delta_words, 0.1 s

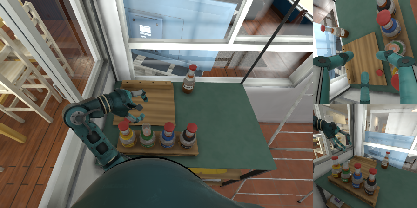R -67 501 337, 50 78 38, -61 63 -48, 55, tips 0 -36 152, 31 18 153, -31 18 153. Base. Head -8 55. Camera 820, 0 82 57, 100 0 0

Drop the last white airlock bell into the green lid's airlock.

R left 27 down 22 away 37 tipnear 2 ccw 7 tipleft 3 open 1t500501500i501501500m500501500 B500500500 E501500
